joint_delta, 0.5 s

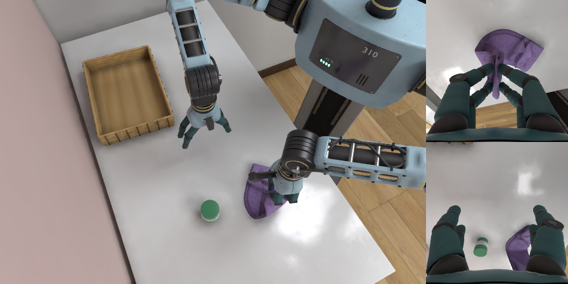R joints 120 53 -123 114 -77 76 82, 433 -217 130, 0 0 -100, -89 46 0, 112, tips 19 -66 131, 19 66 131, -19 66 131, -19 -66 131. L joints 113 21 -114 99 109 -72 116, 446 45 130, 0 0 -100, -70 -71 0, 3, tips 19 7 131, 19 -12 131, -19 -11 132, -19 8 132. Torso joints 634. Base. Camera 764 81 886, -37 -30 -88, -63 78 0

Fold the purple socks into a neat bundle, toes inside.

R499500500499500499500500t500500500i500499499m500500500r500500500 L492421530579478529471497t500492496i500514495m500516493r500485493 B500500500
